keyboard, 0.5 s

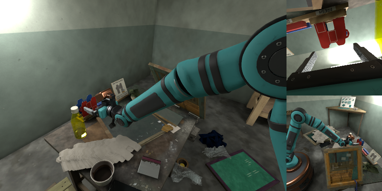R -236 448 627, -82 14 56, -56 0 -83, 110. Camera 569, 3 52 86, 100 -6 0

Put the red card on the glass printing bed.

> a30 f4 w22
